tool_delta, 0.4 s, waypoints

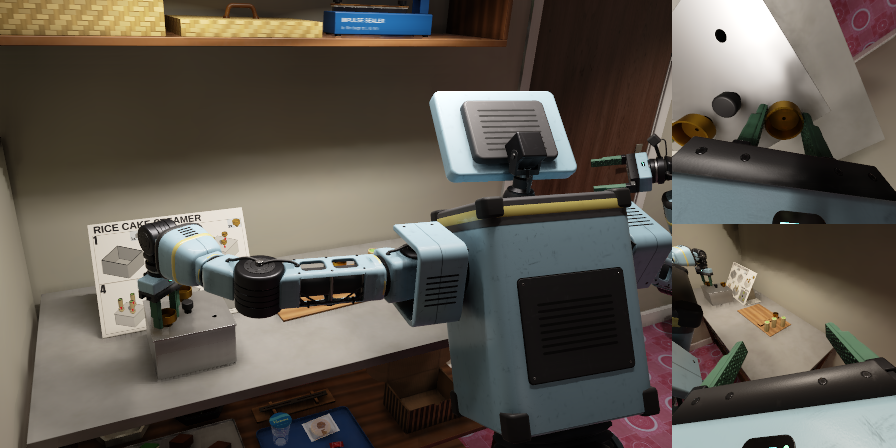R 709 406 1383, -90 25 35, 26 -34 90, 110. L -375 707 1103, 0 100 -1, -43 -1 -90, 46. Base. Camera 1642, 1 38 92, 100 -4 0

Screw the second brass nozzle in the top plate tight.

R500500500 L500500500499501503492 B500500500
